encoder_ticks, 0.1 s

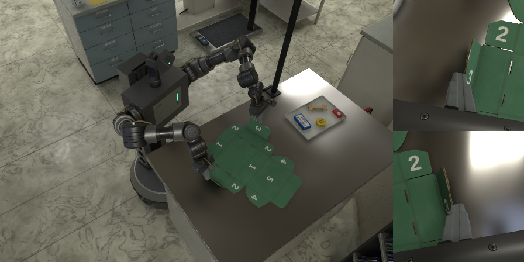R joints 135 22 -120 92 -70 24 -22, 600 -208 76, 31 0 -95, 1 -100 0, 0. L joints 134 27 -118 93 -74 21 -26, 599 249 75, 32 2 -95, 2 -100 -2, 0. Torso joints 616. Base. Camera 1059 -792 1423, -40 45 -80, 75 66 -1
3586,2294,680,3095,1256,2324,1794,0,3574,2352,706,3105,1204,2291,1752,0,616,0,0,2048

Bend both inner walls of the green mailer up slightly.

3585,2319,668,3078,1263,2325,1852,0,3572,2373,695,3078,1208,2297,1804,0,615,0,0,2048
